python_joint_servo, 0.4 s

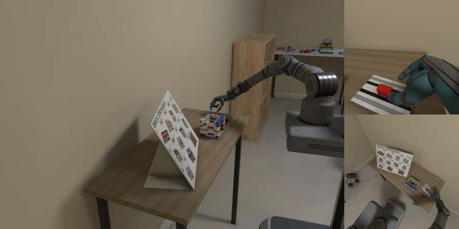R joints 65 77 33 60 36 41 -50, 557 -281 53, 25 66 -71, 93 -36 0, 19, tips 13 17 104, 13 61 105, 5 37 62. Torso joints 570. Base. Camera 278 1307 654, 30 -88 -37, -95 -31 -3
arm.servo_j([1.131, 1.338, 0.569, 1.055, 0.636, 0.719, -0.868])
arm.gripper.move(0.019)
arm.move_thumb(0.013, 0.017, 0.104)
arm.move_index(0.013, 0.061, 0.105)
arm.move_middle(0.005, 0.037, 0.062)
torso.move(0.570)
base.move(0.000, 0.000, 0.000)

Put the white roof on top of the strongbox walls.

arm.servo_j([1.114, 1.380, 0.593, 1.085, 0.650, 0.647, -0.914])
arm.gripper.move(0.020)
arm.move_index(0.013, 0.062, 0.105)
